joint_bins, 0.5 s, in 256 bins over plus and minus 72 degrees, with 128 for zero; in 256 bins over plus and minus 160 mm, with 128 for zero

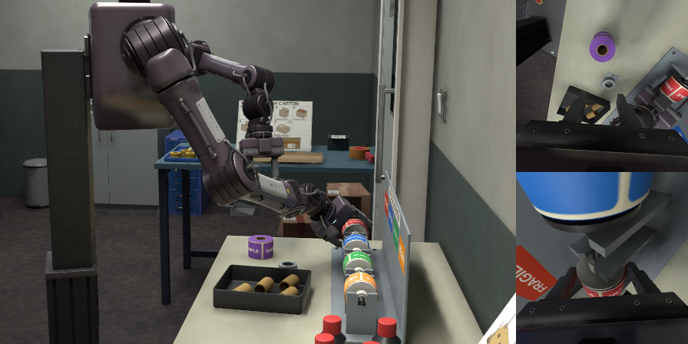R joints 27 11 -62 67 13 -30 -24, 619 30 74, 78 27 -57, -63 24 -74, 82. L joints 75 53 -93 118 -63 -6 61, 388 105 206, 0 -34 -94, 100 0 0, 48. Torso joints 920. Base. Camera -73 -1640 614, 24 95 -20, 97 -25 0

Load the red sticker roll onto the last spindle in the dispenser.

120 142 126 156 133 116 125 191 128 128 128 128 128 128 128 111 128 128 128 128
